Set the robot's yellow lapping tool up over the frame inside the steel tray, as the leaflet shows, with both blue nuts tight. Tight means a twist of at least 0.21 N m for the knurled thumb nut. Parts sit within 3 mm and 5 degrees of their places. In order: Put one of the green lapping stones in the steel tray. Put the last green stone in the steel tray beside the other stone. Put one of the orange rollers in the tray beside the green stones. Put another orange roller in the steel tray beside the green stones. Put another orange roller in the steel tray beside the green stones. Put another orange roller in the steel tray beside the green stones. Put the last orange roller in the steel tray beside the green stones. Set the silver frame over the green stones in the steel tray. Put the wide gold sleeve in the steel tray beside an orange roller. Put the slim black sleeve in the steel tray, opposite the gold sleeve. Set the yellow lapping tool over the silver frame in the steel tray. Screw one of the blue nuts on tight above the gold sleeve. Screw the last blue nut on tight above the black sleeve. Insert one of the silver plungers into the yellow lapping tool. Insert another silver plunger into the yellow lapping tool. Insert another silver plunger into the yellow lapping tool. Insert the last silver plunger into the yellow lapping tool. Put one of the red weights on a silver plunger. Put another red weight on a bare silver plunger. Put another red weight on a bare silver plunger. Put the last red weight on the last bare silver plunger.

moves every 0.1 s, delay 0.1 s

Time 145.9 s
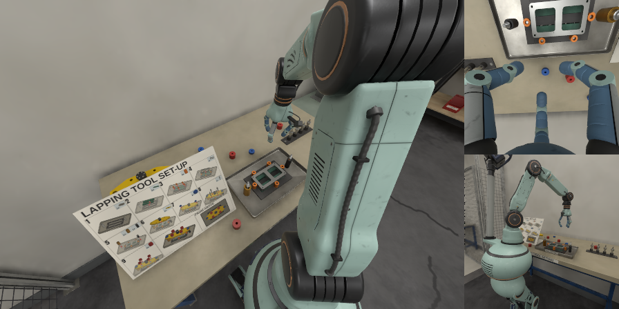C550 R543621377501600499400501500058t500463646i532519647m468519647e535517301

R446501501
R446501500
R447500499
R447500498
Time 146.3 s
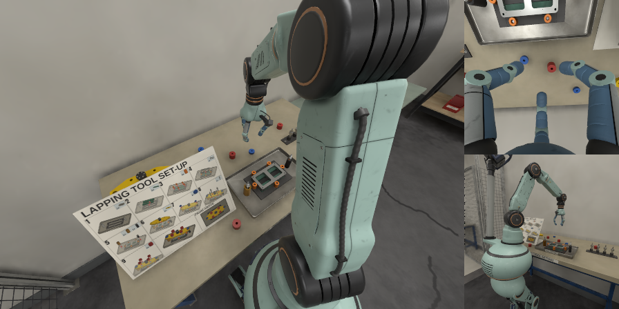C550 R516621378501600499400501500058t500463646i532519647m468519647e528518302

R447501497
R447500496
R447500495
R447500494
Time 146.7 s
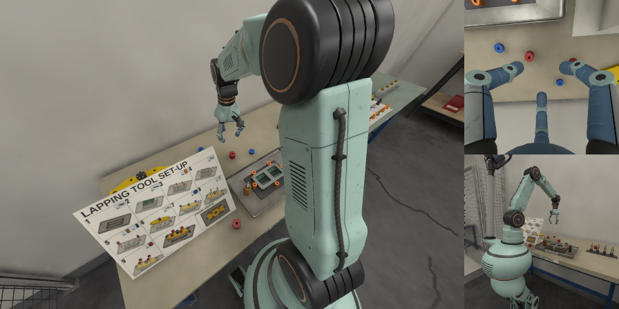C550 R492621377501600499400501500058t500463646i532519647m468519647e521521304

R447501494
R448500493
R448500491
R448500490
